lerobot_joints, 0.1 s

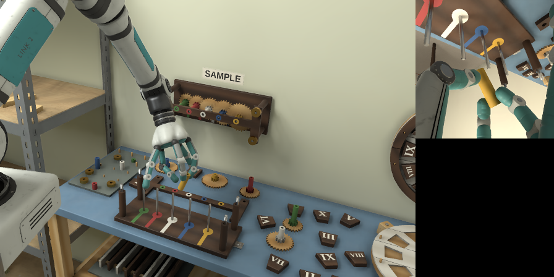R joints 23 38 105 -38 60 119, 437 -301 157, -42 -40 -81, -31 -78 54, 29, tips 0 -22 145, 101 -33 138, 14 17 146, -15 18 146, -102 -33 138. Torso joints 778. Base. Camera -422 -463 688, 90 10 -43, 14 -99 6
{"j1.pos": 22.7, "j2.pos": 37.6, "j3.pos": 105.2, "j4.pos": -38.0, "j5.pos": 59.5, "j6.pos": 119.5, "grip.pos": 18, "thumb_x.pos": 0.0, "thumb_y.pos": -21.9, "thumb_z.pos": 145.2, "index_x.pos": 101.1, "index_y.pos": -33.1, "index_z.pos": 138.0, "middle_x.pos": 14.0, "middle_y.pos": 16.9, "middle_z.pos": 145.8, "ring_x.pos": -14.7, "ring_y.pos": 17.9, "ring_z.pos": 145.7, "little_x.pos": -101.6, "little_y.pos": -32.9, "little_z.pos": 137.9, "t1.pos": 777.9, "forward.pos": 0.0, "left.pos": 0.0, "turn_left.pos": 0.0}

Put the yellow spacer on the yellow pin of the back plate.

{"j1.pos": 24.5, "j2.pos": 38.9, "j3.pos": 106.4, "j4.pos": -47.5, "j5.pos": 58.9, "j6.pos": 131.0, "grip.pos": 17, "thumb_x.pos": 0.0, "thumb_y.pos": -22.0, "thumb_z.pos": 145.6, "index_x.pos": 101.1, "index_y.pos": -33.2, "index_z.pos": 137.9, "middle_x.pos": 11.7, "middle_y.pos": 16.2, "middle_z.pos": 145.2, "ring_x.pos": -12.8, "ring_y.pos": 17.6, "ring_z.pos": 145.1, "little_x.pos": -102.1, "little_y.pos": -32.8, "little_z.pos": 137.9, "t1.pos": 777.9, "forward.pos": 0.0, "left.pos": 0.2, "turn_left.pos": 0.0}
